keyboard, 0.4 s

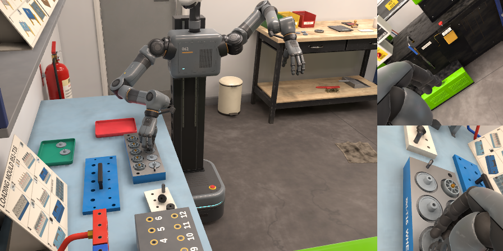R -164 868 1456, 1 100 2, -33 3 -94, 6, tips 16 36 123, 24 56 124, 6 61 124, -14 43 57. L 509 597 1778, 0 100 1, -27 -1 96, 96, tips 17 13 122, 29 -106 123, 6 -107 125, -18 -107 121. Base. Camera 928, 0 46 89, 100 -1 0

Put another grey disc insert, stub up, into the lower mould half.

R> x3 thumb -1 -6 2 index 0 3 1 middle 0 4 2
